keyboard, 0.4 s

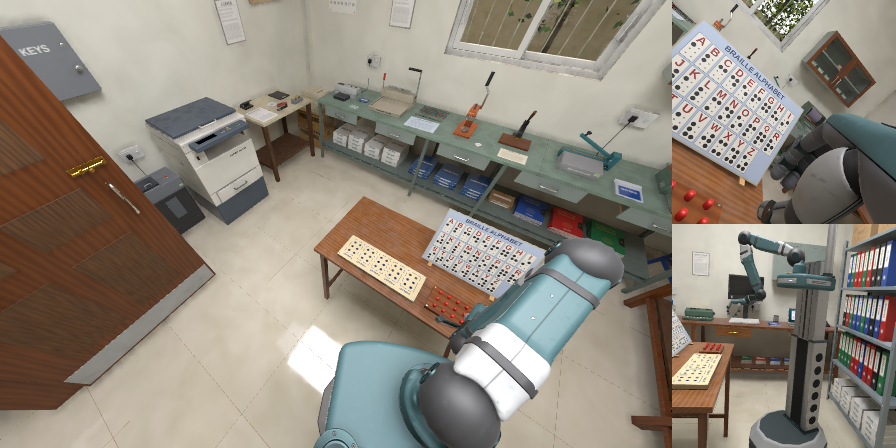R 502 849 261, 32 91 25, 72 -41 56, 23, tips 15 27 124, 21 65 126, 4 66 125. Base. Camera 1103, 0 78 63, 100 0 0

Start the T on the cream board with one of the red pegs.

> f19 x1 thumb 0 -1 1 index 0 3 1 middle 0 1 1
